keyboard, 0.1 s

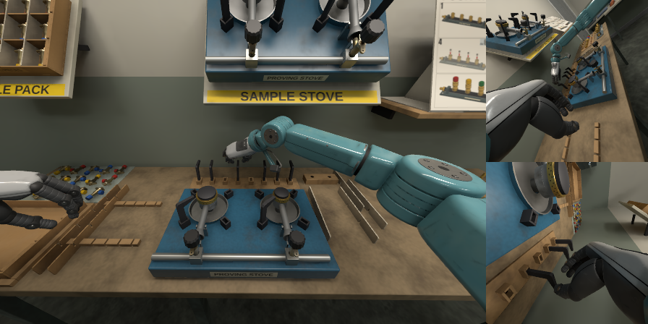R -18 315 505, -1 76 65, -100 -2 1, 27, tips 15 26 125, 21 68 126, 4 68 126. L -347 254 202, 17 97 19, -80 25 -54, 22, tips 15 -28 124, 21 -65 125, 5 -65 125. Base. Head 0 33. Camera 435, 0 54 84, 100 0 0

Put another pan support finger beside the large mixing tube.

R> f1 L> a10 s2 k1 q2 l1
